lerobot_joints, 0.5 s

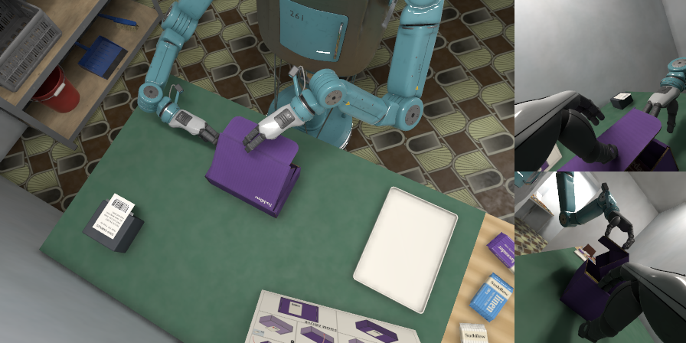R joints 41 35 -29 77 108 -69 -75, 517 -159 921, 10 51 -86, 14 84 52, 73, tips 16 4 124, 21 91 125, 4 93 124. L joints 45 18 -39 121 26 -74 41, 503 -3 1058, 23 -44 -87, -87 30 -39, 49, tips 15 -15 124, 21 -79 125, 4 -79 125. Torso joints 323. Base. Camera 790 201 1847, -25 -20 -95, -42 91 -8
{"right_j1.pos": 40.8, "right_j2.pos": 34.9, "right_j3.pos": -29.0, "right_j4.pos": 76.9, "right_j5.pos": 107.6, "right_j6.pos": -69.4, "right_j7.pos": -74.7, "right_grip.pos": 76, "right_thumb_x.pos": 15.5, "right_thumb_y.pos": 4.1, "right_thumb_z.pos": 124.4, "right_index_x.pos": 21.2, "right_index_y.pos": 91.2, "right_index_z.pos": 124.9, "right_middle_x.pos": 4.0, "right_middle_y.pos": 93.2, "right_middle_z.pos": 124.3, "left_j1.pos": 45.0, "left_j2.pos": 17.6, "left_j3.pos": -38.6, "left_j4.pos": 120.8, "left_j5.pos": 26.1, "left_j6.pos": -73.9, "left_j7.pos": 41.2, "left_grip.pos": 51, "left_thumb_x.pos": 15.0, "left_thumb_y.pos": -14.7, "left_thumb_z.pos": 124.5, "left_index_x.pos": 20.9, "left_index_y.pos": -78.9, "left_index_z.pos": 125.3, "left_middle_x.pos": 4.2, "left_middle_y.pos": -78.9, "left_middle_z.pos": 125.3, "t1.pos": 323.3, "forward.pos": 0.0, "left.pos": 0.0, "turn_left.pos": 0.0}

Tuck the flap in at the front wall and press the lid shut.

{"right_j1.pos": 41.0, "right_j2.pos": 34.5, "right_j3.pos": -29.9, "right_j4.pos": 76.2, "right_j5.pos": 106.4, "right_j6.pos": -69.3, "right_j7.pos": -74.6, "right_grip.pos": 60, "right_thumb_x.pos": 15.4, "right_thumb_y.pos": 3.7, "right_thumb_z.pos": 124.3, "right_index_x.pos": 21.2, "right_index_y.pos": 87.8, "right_index_z.pos": 126.0, "right_middle_x.pos": 4.1, "right_middle_y.pos": 85.5, "right_middle_z.pos": 126.3, "left_j1.pos": 44.3, "left_j2.pos": 17.9, "left_j3.pos": -38.6, "left_j4.pos": 120.3, "left_j5.pos": 26.1, "left_j6.pos": -72.9, "left_j7.pos": 40.9, "left_grip.pos": 52, "left_thumb_x.pos": 14.9, "left_thumb_y.pos": -13.6, "left_thumb_z.pos": 124.5, "left_index_x.pos": 20.9, "left_index_y.pos": -78.7, "left_index_z.pos": 125.3, "left_middle_x.pos": 4.3, "left_middle_y.pos": -79.1, "left_middle_z.pos": 125.3, "t1.pos": 322.6, "forward.pos": 0.2, "left.pos": 0.0, "turn_left.pos": 0.0}
